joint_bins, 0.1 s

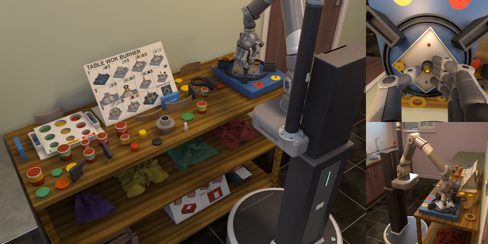R joints 21 27 6 103 -19 59 -123, 577 -154 96, 0 0 -100, -5 100 0, 23, tips 0 -25 175, 30 20 178, 0 21 179, -30 20 178. Torso joints 743. Base. Camera -755 1002 1010, 70 -39 -60, -51 -86 -4

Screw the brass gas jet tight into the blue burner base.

128 128 128 128 128 128 128 32 128 129 128 128 127 128 128 128 128 128 127 128 128 128 128 128
